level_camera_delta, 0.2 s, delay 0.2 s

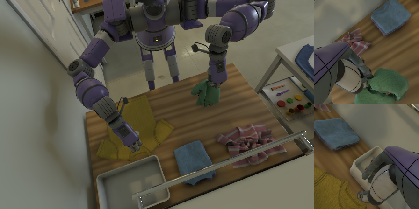R -183 740 241, 0 100 0, 62 0 -78, 26, tips 15 26 124, 21 68 126, 4 67 126, -12 68 121. L 163 647 476, -10 94 31, -30 -33 90, 0, tips 10 -47 121, 23 -50 124, 4 -58 127, -13 -49 122. Base. Camera 872, -10 86 50, 99 11 0

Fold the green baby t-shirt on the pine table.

R500500500t500500500i500500500m500500500r500500500 L482506551517500505500t508477488i497515492m500513493r500500500 B500500500
